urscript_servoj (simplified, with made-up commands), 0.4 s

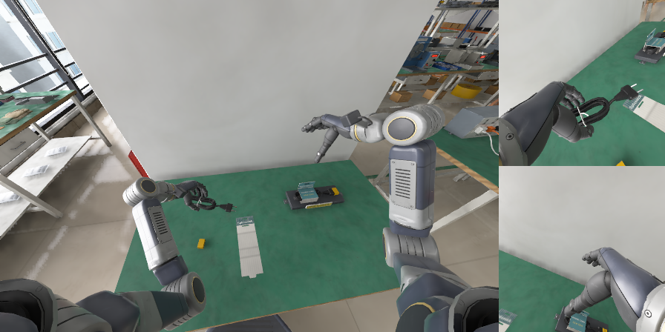R joints 40 57 -31 106 55 -92 22, 537 -187 398, 19 38 -91, 95 15 27, 96, tips 15 -12 123, 21 106 124, 4 106 125, -13 107 122, -28 104 102. L joints -17 22 44 99 23 -95 -29, 488 203 138, -7 -34 -94, -97 25 -2, 51, tips 15 -14 124, 21 -80 126, 4 -79 125, -12 -78 122, -28 -77 109. Torso joints 630. Base. Camera 116 1 714, 71 1 -71, 1 -100 0
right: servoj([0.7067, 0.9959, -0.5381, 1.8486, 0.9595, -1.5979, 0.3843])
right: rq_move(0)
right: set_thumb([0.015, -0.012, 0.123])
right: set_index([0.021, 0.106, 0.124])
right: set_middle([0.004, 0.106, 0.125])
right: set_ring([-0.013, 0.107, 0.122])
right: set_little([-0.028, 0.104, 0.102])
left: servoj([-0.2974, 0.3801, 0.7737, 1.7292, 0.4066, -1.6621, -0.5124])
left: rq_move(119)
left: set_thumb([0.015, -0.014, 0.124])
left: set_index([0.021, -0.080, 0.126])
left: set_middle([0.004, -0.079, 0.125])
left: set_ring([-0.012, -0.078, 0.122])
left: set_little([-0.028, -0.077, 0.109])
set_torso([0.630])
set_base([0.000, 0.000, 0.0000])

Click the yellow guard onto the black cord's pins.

right: servoj([0.7082, 0.9946, -0.5374, 1.8506, 0.9597, -1.5978, 0.3840])
left: servoj([-0.2985, 0.3794, 0.7731, 1.7316, 0.4061, -1.6624, -0.5110])
left: rq_move(158)
left: set_thumb([0.016, -0.031, 0.121])
left: set_index([0.020, -0.070, 0.124])
left: set_middle([0.004, -0.075, 0.124])
left: set_ring([-0.012, -0.076, 0.121])
left: set_little([-0.028, -0.076, 0.109])
set_base([-0.005, 0.034, 0.2272])
